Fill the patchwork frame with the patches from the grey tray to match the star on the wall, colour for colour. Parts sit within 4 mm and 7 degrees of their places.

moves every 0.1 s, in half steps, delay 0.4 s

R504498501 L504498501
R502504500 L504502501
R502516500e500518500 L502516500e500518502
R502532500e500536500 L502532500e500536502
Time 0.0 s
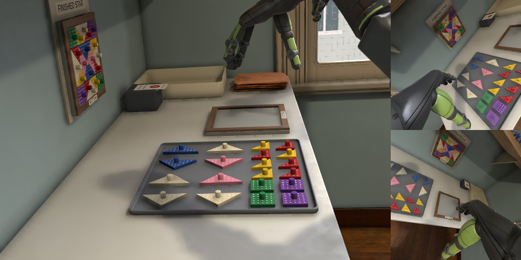C519 R585532551501600500412501547096t515488623i521606624m504606625r487607622l472604602e650508598 L526539465500600501588501453096t515512623i521394624m504394625r487393622l472396602e571532394

R504544501e500546500 L504544501e500546500
R504550501e501550502 L504548501e502546499
R504544501e501544502 L502544500e502542499
R502534500e500534500 L502532500e500534500
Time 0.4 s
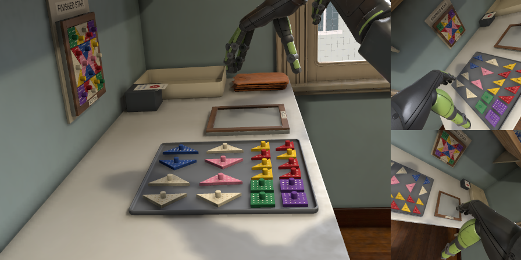C519 R585536551501600500412501547096t515488623i521606624m504606625r487607622l472604602e650512598 L526543465500600500588500453096t515512623i521394624m504394625r487393622l472396602e571536394

R502530500e500532500 L502528500e498534501
R502532500e500536500 L502530500e497538503
R504526501e499534498 L502526500e497536505
Re499520498 Le497520505
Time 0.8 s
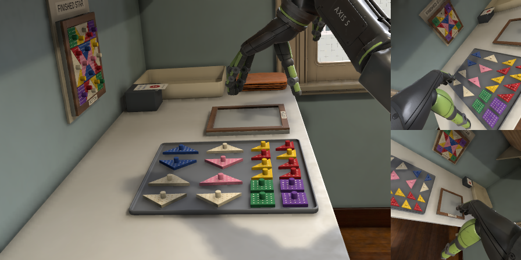C519 R585546551501600500412501547096t515488623i521606624m504606625r487607622l472604602e650521598 L526553465500600501588501453096t515512623i521394624m504394625r487393622l472396602e571545394

R502500500 L504500501
hold
hold
hold
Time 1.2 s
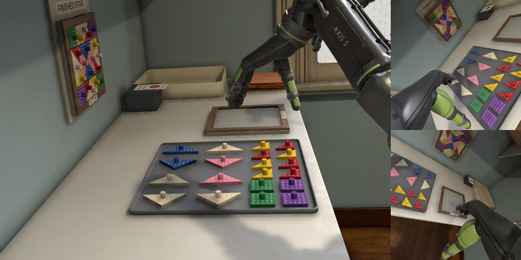C519 R585552551501600500412501547096t515488623i521606624m504606625r487607622l472604602e650527598 L526558465500600501588500453096t515512623i521394624m504394625r487393622l472396602e571551394

hold
B502500506
B505499518
B509499532
L500498502 B513499543
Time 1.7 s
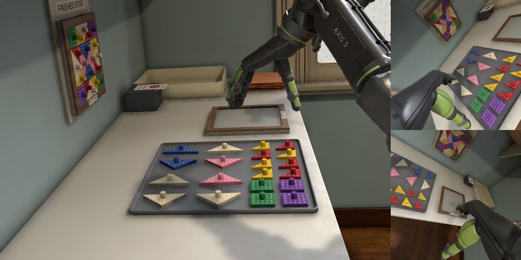C519 R585551551501600500412501547096t515488623i521606624m504606625r487607622l472604602e650528598 L526558465500600501588501453096t515512623i521394624m504394625r487393622l472396602e571552394

B517498554
B520498563
B521498569
B522499573
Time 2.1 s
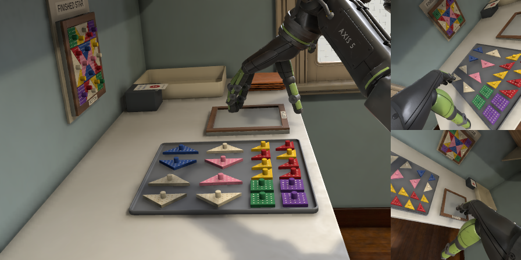C519 R580551548501600500409501542096t515488623i521606624m504606625r487607622l472604602e642528598 L526558459500600500591501458096t515512623i521394624m504394625r487393622l472396602e573552390

B522499574
B522498572
B521498568
B519498562
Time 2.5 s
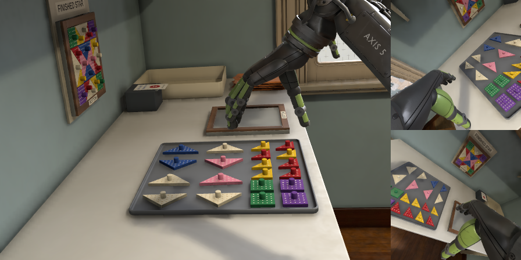C519 R561552534501600500403501525096t515488623i521606624m504606625r487607622l472604602e613528594 L524558437500600500597500475096t515512623i521394624m504394625r487393622l472396602e584552378

B516499553
B513499543
B509499532
B505499518
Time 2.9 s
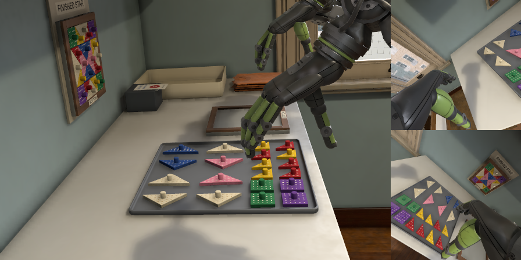C519 R541552510501600500400501500096t515488623i521606624m504606625r487607622l472604602e574528580 L529558406499600500600501500096t515512623i521394624m504394625r487393622l472396602e604552363

hold
hold
hold
hold
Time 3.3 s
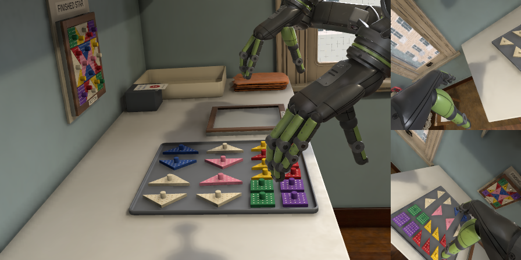C519 R534552496501600500401501488096t515488623i521606624m504606625r487607622l472604602e560528571 L534558392499600500599500512096t515512623i521394624m504394625r487393622l472396602e612552359

hold
hold
R504500499498500500500
R510504494495498495500
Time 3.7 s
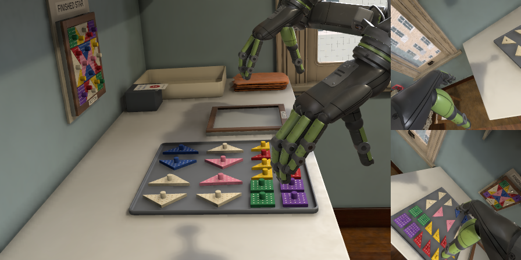C519 R534551496501600500401501488096t515488623i521606624m504606625r487607622l472604602e560528571 L535558392499600500599501512096t515512623i521394624m504394625r487393622l472396602e612552359

R515510489490498489500e501502502
R518514484487498487500e502502507
R526518478482498481500e503502505
R534522471478498474500e502508507
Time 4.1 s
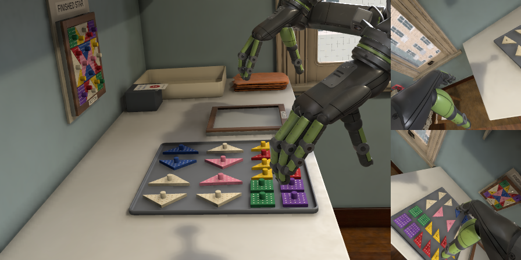C519 R534552496501600499401501488096t515488623i521606624m504606625r487607622l472604602e560528571 L535558392499600500599500512096t515512623i521394624m504394625r487393622l472396602e612552359

R541520467475500469500e502508507
R548518462470502464500e502512507
R554514457467506459500e502516509
R558508454464508452500e503514511
